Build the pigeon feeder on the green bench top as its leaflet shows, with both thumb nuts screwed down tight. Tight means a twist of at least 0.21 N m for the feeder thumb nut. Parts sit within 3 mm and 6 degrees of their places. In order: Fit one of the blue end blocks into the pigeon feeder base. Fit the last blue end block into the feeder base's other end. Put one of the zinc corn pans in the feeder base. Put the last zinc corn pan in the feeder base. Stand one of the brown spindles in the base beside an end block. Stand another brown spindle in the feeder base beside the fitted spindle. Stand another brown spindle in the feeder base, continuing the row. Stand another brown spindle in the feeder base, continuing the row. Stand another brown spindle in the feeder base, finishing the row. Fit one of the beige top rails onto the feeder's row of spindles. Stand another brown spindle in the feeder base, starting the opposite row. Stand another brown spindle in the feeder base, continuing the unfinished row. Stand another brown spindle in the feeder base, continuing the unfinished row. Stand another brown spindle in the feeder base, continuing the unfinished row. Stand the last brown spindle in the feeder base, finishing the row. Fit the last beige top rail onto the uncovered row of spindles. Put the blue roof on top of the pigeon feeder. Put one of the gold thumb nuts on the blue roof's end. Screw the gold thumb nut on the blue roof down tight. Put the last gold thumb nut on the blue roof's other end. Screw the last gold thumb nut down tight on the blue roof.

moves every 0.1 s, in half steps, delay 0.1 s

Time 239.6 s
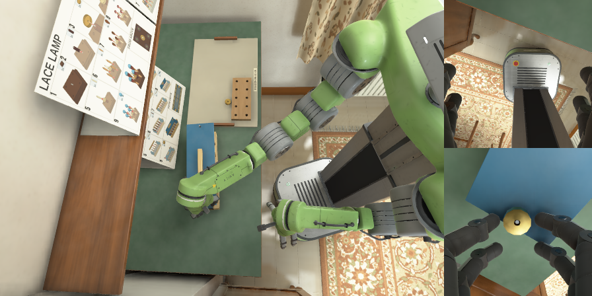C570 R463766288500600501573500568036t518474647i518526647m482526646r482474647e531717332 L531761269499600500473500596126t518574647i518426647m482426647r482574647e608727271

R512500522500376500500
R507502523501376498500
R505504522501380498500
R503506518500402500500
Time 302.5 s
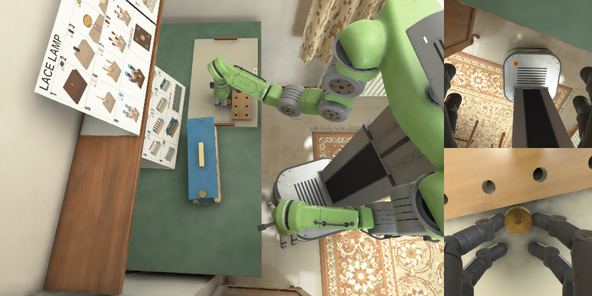C570 R479799414500600500476500403025t518480647i518521647m482518646r482480646e552742380 L531760270499600500473500596126t518574647i518426647m482426647r482574647e608727271

Ri500501500r500504500
Rm500495500r500504500
Rm500495500r500504500
Rm500495500r500504500
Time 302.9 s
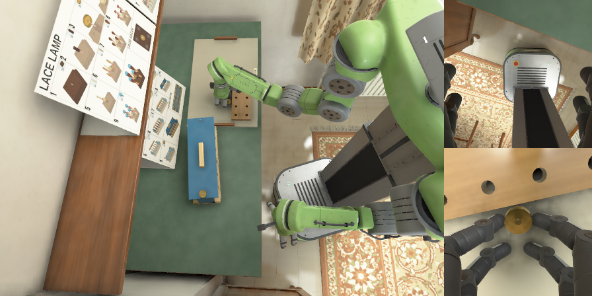C570 R479799414500600500476500403026t518480647i518522646m482512647r482485646e552742380 L531760270499600500473500596126t518574647i518426647m482426647r482574647e608727271

Rm500495500r500504500
Rm500495500r500504500
Rm500495500r500505500
Rr500505500
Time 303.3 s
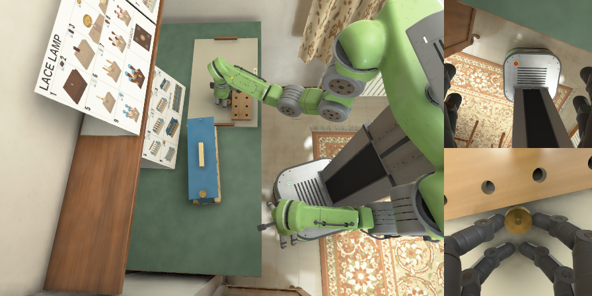C570 R479799414500600500476500403026t518480647i518522647m482507647r482490646e552742380 L531760270499600500473500596126t518574647i518426647m482426647r482574647e608727271

Rr500505500
Ri500499500m500499500r500503500
Rt500505499i500493498m500493497r500506497
Rt500509497i500486495m500486493r500512494
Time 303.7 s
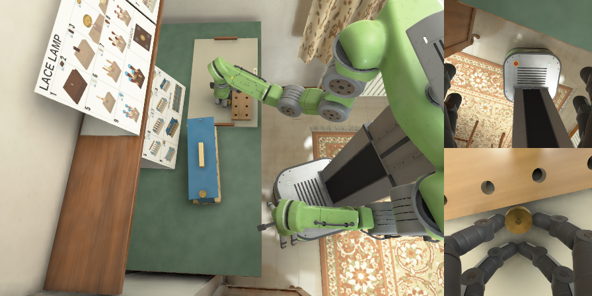C570 R479799414500600500476500403025t518480647i518522647m482506647r482493647e552742380 L531760270499600500473500596126t518574647i518426647m482426647r482574647e608727271

Rt500512496i500482494m500482491r500516492
Rr500515492
hold
hold
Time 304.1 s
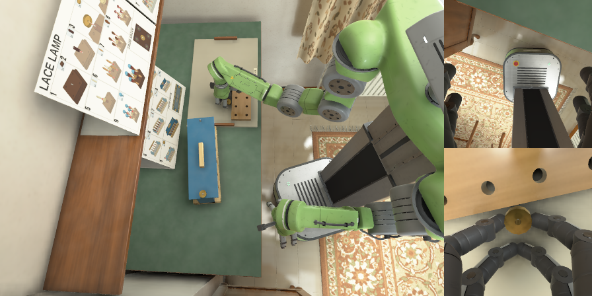C570 R479799414500600500476500403022t518482646i518520646m482504646r482494646e552742380 L531760270499600500473500596126t518574647i518426647m482426647r482574647e608727271

R504488500
R504474498
R500452493500490500500
R498434485500478500500
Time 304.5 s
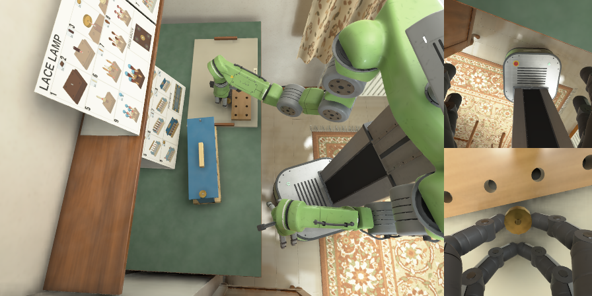C570 R479794413500600500478500402022t518482646i518520646m482504646r482494646e552740380 L531760270499600500473500596126t518574647i518426647m482426647r482574647e608727271

R490420470500454500500
R486418454500432500500
R481422444500416500500
R481432439500410500500
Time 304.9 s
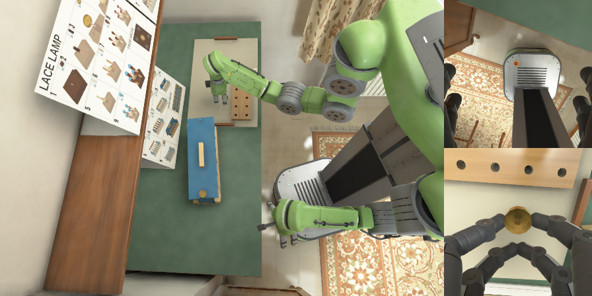C570 R475778405499600501520501402022t518482646i518520646m482504646r482494646e550733378 L531760270499600500473500596126t518574647i518426647m482426647r482574647e608727271

R481440439502406501500
R483448440502406501500
R484452438500408500500
R485456437500408500500
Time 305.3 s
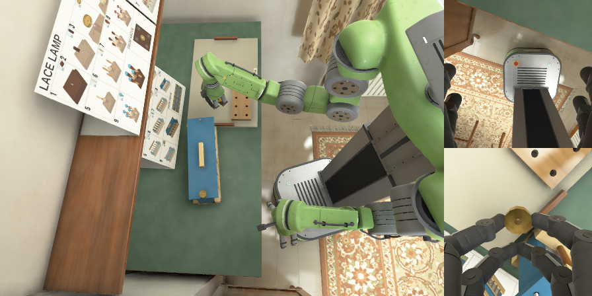C570 R471768395498600501570502429022t518482646i518520646m482504646r482494646e549726375 L531760270499600500473500596126t518574647i518426647m482426647r482574647e608727271

R485464437500406500500
R486472435503406499500
R487478433503408499500
R489486434500410500500
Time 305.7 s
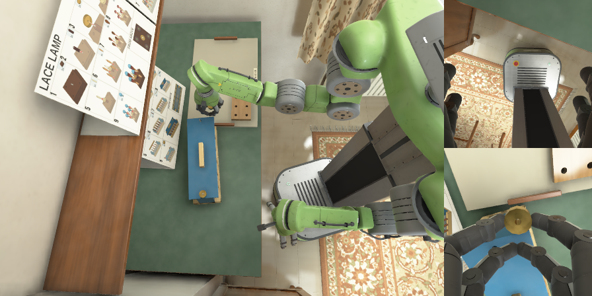C570 R466760380499600502600502495022t518482646i518520646m482504646r482494646e546717370 L531760270499600500473500596126t518574647i518426647m482426647r482574647e608727271

R488498439498414499500
R490508447499422497500
R494512461499442497500
R497512475498462499500
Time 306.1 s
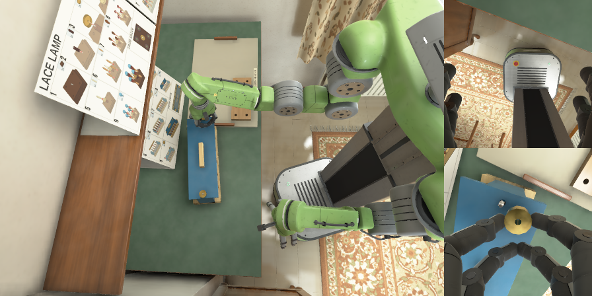C570 R463760369500600501590500544022t518482646i518520646m482504646r482494646e544714368 L531760270499600500473500596126t518574647i518426647m482426647r482574647e608727271

R501508487497482501500
R507504497500494500500
hold
hold
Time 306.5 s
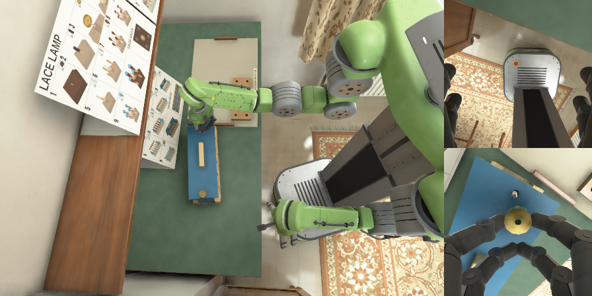C570 R462761367501600501584499555022t518482646i518520646m482504646r482494646e543714367 L531760270499600500473500596126t518574647i518426647m482426647r482574647e608727271

R498504511499500502500
R490506520
R488508523e450494505
R491510518e454496502
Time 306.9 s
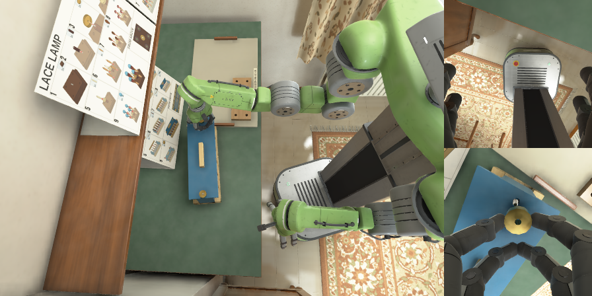C570 R460762369500600500584500555022t518482646i518520646m482504646r482494646e541714367 L531760269499600500473500596126t518574647i518426647m482426647r482574647e608727271

R499514509e460502501
R505516503e466506498
R507518500
R507518500
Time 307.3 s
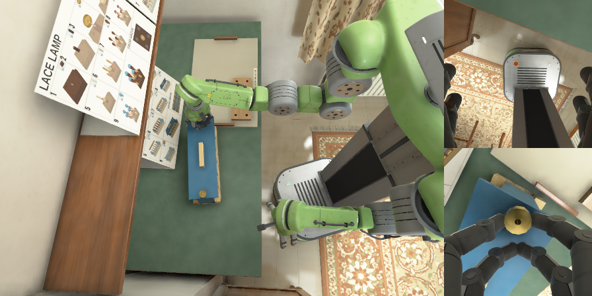C570 R459765371500600500584500555022t518481646i518520646m482504646r482494646e540714368 L531760270499600500473500596126t518574647i518426647m482426647r482574647e608727271

R507514500
Rt500512496i500485495
hold
hold
R506504499499516502500
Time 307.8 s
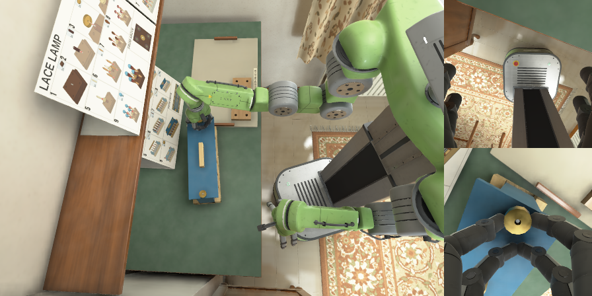C570 R459766371500600500584500555022t518481646i518519646m482504646r482494646e540715368 L531760270499600500473500596126t518574647i518426647m482426647r482574647e608727271

R504504498499532502500
R499504497498554499500
R497504498498570499500
R497504498498578499500
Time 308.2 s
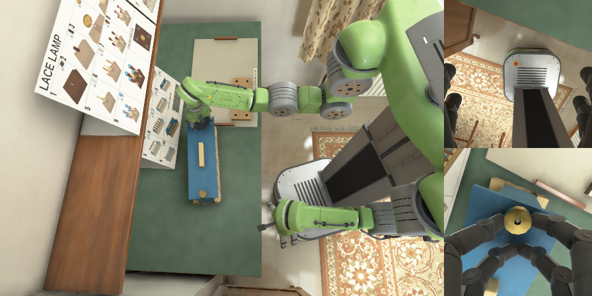C570 R457766370499600500595501530022t518481647i518520646m482504646r482494646e538717368 L531760270499600500473500596126t518574647i518426647m482426647r482574647e608727271

R496504500500580500500
R494504501500582500500
R496504502500580500500
R497504505498580499500
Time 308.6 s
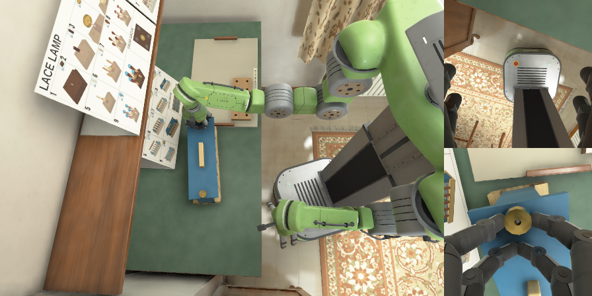C570 R455766370499600500598501482022t518481647i518519646m482504646r482494646e536719368 L531760270499600500473500596126t518574647i518426647m482426647r482574647e608727271

R499504506498578499500
R501504506498564499500
R504504505500546500500t500509497i500489497m500488494r500512495
R506504501500526500500t500503499i500496499m500496498r500504498
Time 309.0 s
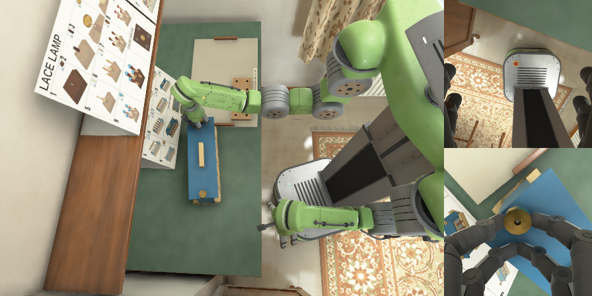C570 R453766371500600500574500432022t518481647i518519646m482504646r482494646e533721369 L531760270499600500473500596126t518574647i518426647m482426647r482574647e608727271

Rt500499500i500501500m500501500r500499500
Rt500499500i500501500m500501500r500499500
Rt500499500i500502500m500502500r500498500
Rt500499500i500503500m500502500r500498500
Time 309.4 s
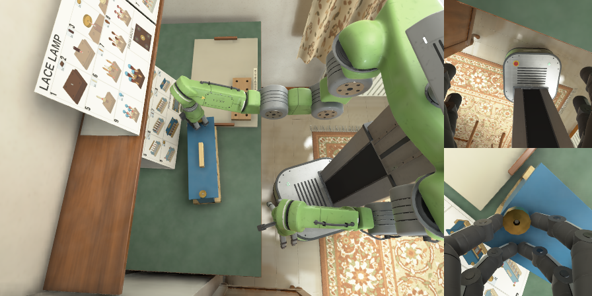C570 R453766372499600500568500427026t518479647i518520646m482506647r482492646e533722369 L531760270499600500473500596126t518574647i518426647m482426647r482574647e608727271

Rt500495500i500506500m500507500r500493500
Rt501491499i500509500m500516500r500484500
Ri500506500m500517500r500485500
Rt500498500i500502500m500513500
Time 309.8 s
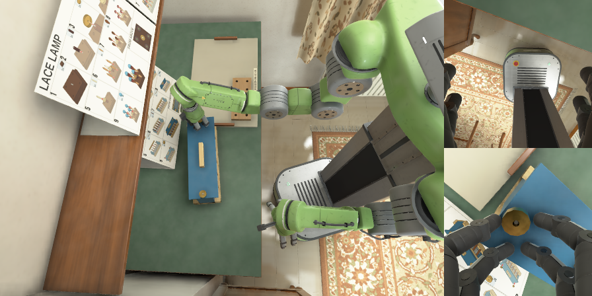C570 R453767371500600500568500427036t518474647i518526646m482513647r482485646e533722369 L531760270499600500473500596126t518574647i518426647m482426647r482574647e608727271

R506500501500498500500t500503500i500498500
R509496501500482500500t500504500r500498500
R511494497500460500500
R516496493500430500500
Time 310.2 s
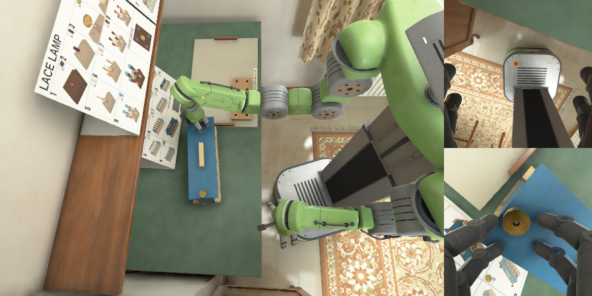C570 R453766372500600500572500430038t518473646i518527646m482525647r482475646e533721369 L531760270499600500473500596126t518574647i518426647m482426647r482574647e608727271

R520500494500408500500
R524502496502398501500
R523500498501398503500
R522500499500398500500
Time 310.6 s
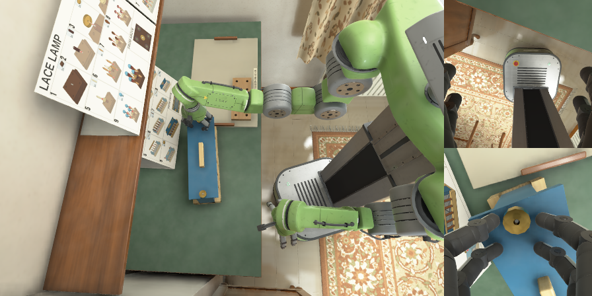C570 R456766370499600500600501490037t518474646i518526646m482526647r482474646e537718368 L531760270499600500473500596126t518574647i518426647m482426647r482574647e608727271

R521502504500398500500
R522504506500396500500
R520502510502396501500
R519502512502396501500
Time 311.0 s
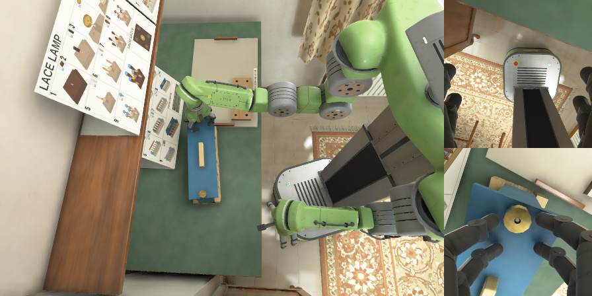C570 R459766371500600499586501552037t518474646i518526646m482526647r482474646e540716368 L531760270499600500473500596126t518574647i518426647m482426647r482574647e608727271

R517502515500398500500
R514502516500398500500e470492503
R509502515500400500500e467498503
R509506512502418501500
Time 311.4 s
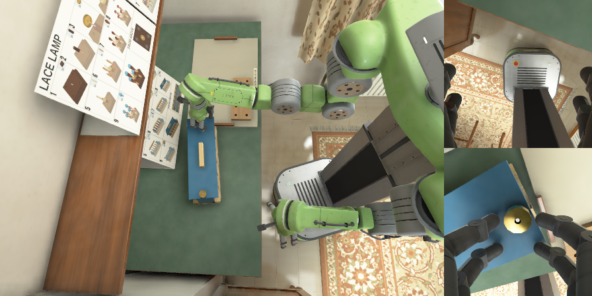C570 R461766373500600499529501596037t518474646i518526646m482526647r482474646e542713369 L531760270499600500473500596126t518574647i518426647m482426647r482574647e608727271

R506508509500440500500
R507508504500468500500
R506502501
hold
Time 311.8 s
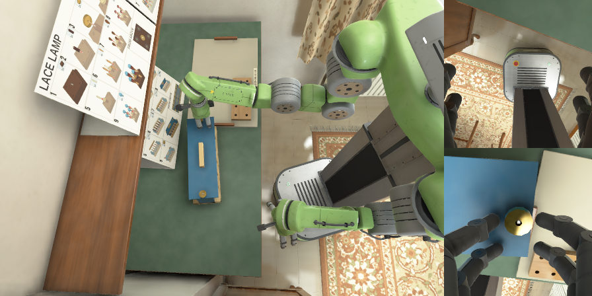C570 R461767375500600500484500599037t518474646i518526646m482526647r482474646e542713369 L531760270499600500473500596126t518574647i518426647m482426647r482574647e608727271

hold
R506500501
R506500501500498500500t500502500i500498500m500497500r500502500
Rt500504500i500496500m500495500r500505500
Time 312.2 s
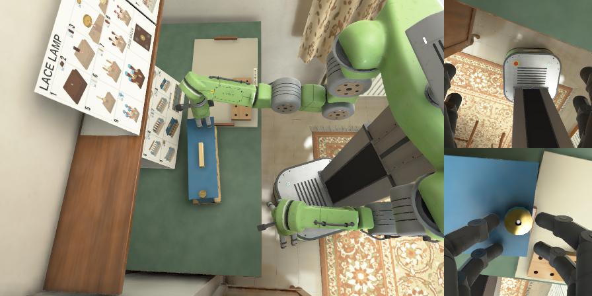C570 R461766376500600500484500599037t518474646i518526646m482526647r482474646e542713370 L531760270499600500473500596126t518574647i518426647m482426647r482574647e608727271

Rt500504500i500496500
Rt500504500i500496500m500495500r500505500
Rt500504500i500496500m500495500r500505500
Rt500504500i500496500m500495500
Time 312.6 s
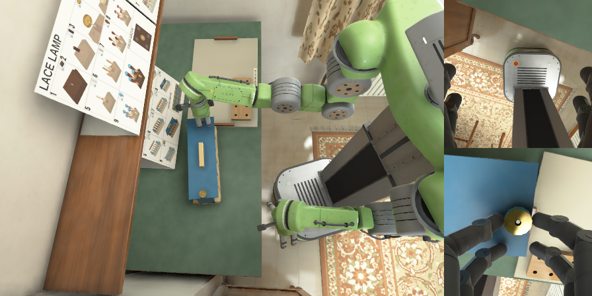C570 R461766376500600500483500599027t518479646i518522646m482520647r482480646e542713370 L531760270499600500473500596126t518574647i518426647m482426647r482574647e608727271

Rt500504500i500496500m500495500r500505500
Rt500499500i500501500m500495500r500505500
Rm500495500
Rm500495500r500505500
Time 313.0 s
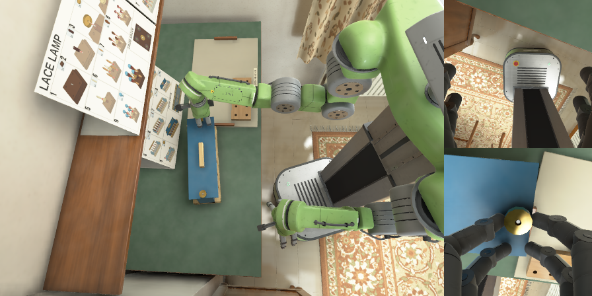C570 R461766376500600500483500599026t518479647i518522647m482513647r482486646e542713370 L531760270499600500473500596126t518574647i518426647m482426647r482574647e608727271

Rm500495500r500505500
Rm500495500r500505500
Rm500495500r500505500
Rm500495500r500505500
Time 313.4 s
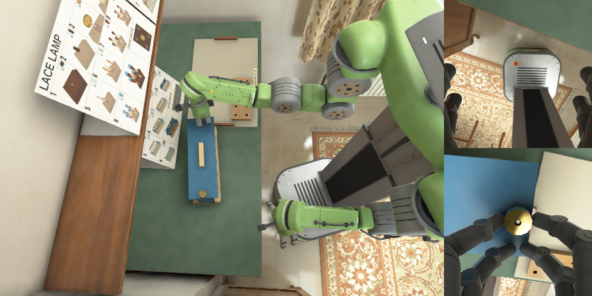C570 R461766376500600500483500599027t518479647i518522647m482508647r482491647e542713370 L531760270499600500473500596126t518574647i518426647m482426647r482574647e608727271

Rr500505500
Rt500506498i500491497m500492496r500508496
Rt500502500i500498500m500497499r500503499
Rt500499500i500500501
Rt500505499i500492498m500489496r500511496
Rt500512495i500482493m500481490r500519490
R507502500500504500500t500516494i500477490m500476486r500524486
R508502498500522500500
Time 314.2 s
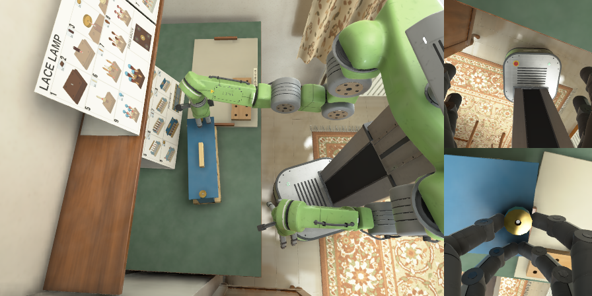C570 R461766376500600500484500599022t518482646i518519646m482505647r482494646e542713370 L531760270499600500473500596126t518574647i518426647m482426647r482574647e608727271

R508502495500544500500m500476486r500524487
R506502490500574500500t500515494
R504500486500596500500
R499500486500608500500i500479492
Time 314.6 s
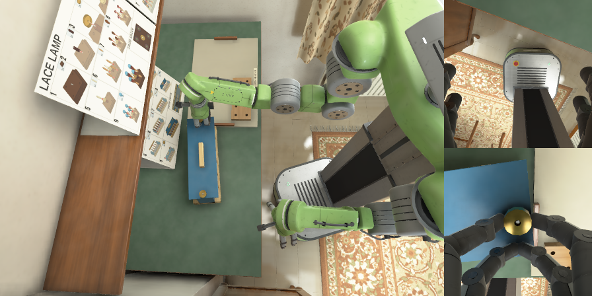C570 R461766374500600499513501599021t518482646i518519646m482505647r482495646e542714369 L531760270499600500473500596126t518574647i518426647m482426647r482574647e608727271

R497502486500612500500
R496500488500612500500
R494500491500612500500
R491500495500612500500
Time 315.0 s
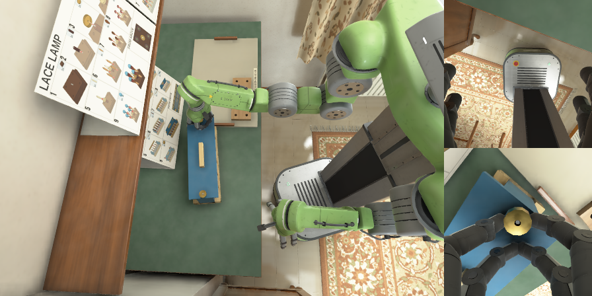C570 R459766371500600500579500562021t518481646i518519646m482505647r482495646e540719368 L531760269499600500473500596126t518574647i518426647m482426647r482574647e608727271

R492500498500612500500
R492500502500612500500
R492500505500612500500
R493500507500612500500
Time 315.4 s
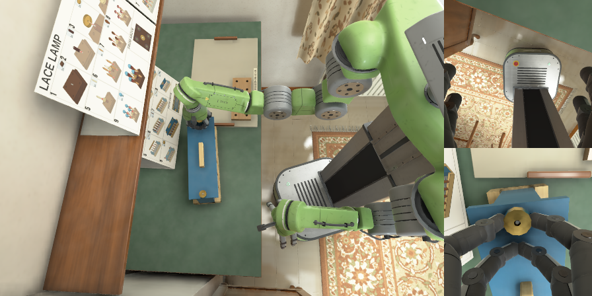C570 R456766370500600500599500488021t518481646i518518646m482505647r482495646e536722368 L531761269499600500473500596126t518574647i518426647m482426647r482574647e608727271

R494500510500612500500
R498500515500612500500
R499500516500612500500
R503500518500612500500
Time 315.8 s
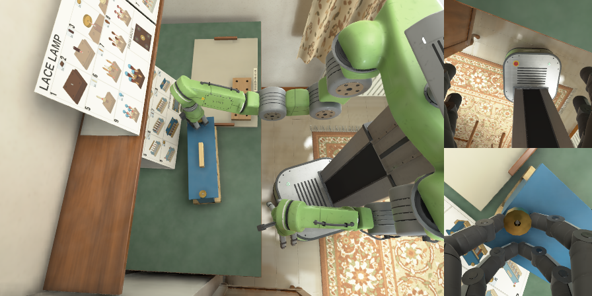C570 R453766372499600500561500421021t518481646i518518646m482505647r482495646e532725369 L531760270499600500473500596126t518574647i518426647m482426647r482574647e608727271

R506498518498612499500
R510498518498612499500e466502505
R513498517500612500500e472498504
R517498518500612500500e476496501
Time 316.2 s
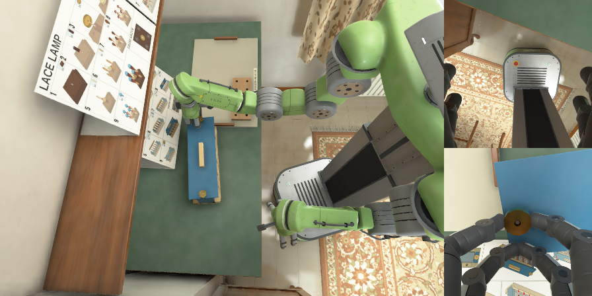C570 R452766376499600499486499401021t518481646i518519646m482505647r482495646e530728370 L531760270499600500473500596126t518574647i518426647m482426647r482574647e608727271

R519498514500612500500e476496501
R521498511498612499500e478496501
R523498509498612499500
R525500506498612499500
